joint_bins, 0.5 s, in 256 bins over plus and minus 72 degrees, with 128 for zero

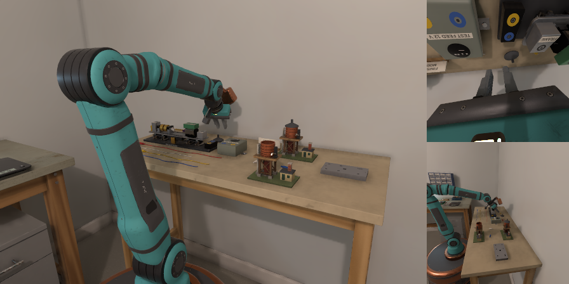R joints -19 -19 123 7 39 -12, 555 190 103, 55 27 -79, -45 89 -1, 23. Camera -340 -675 396, 67 69 -28, 71 -70 -3

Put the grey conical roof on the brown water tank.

125 137 125 142 126 106 53
